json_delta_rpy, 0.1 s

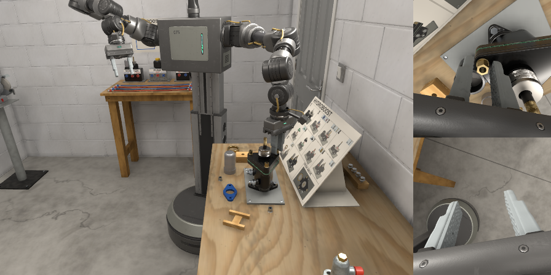R 508 -135 385, 28 33 -90, 77 -64 0, 56. L 577 546 154, 0 0 -100, 86 -51 0, 22. Base. Camera 1542 676 630, -84 -35 -41, -37 93 -3

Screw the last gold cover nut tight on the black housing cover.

{"left": {"position": {"x": 0.2, "y": 0.2, "z": -0.8}, "rotation": {"roll": 0.4, "pitch": 0.1, "yaw": 11.2}}}
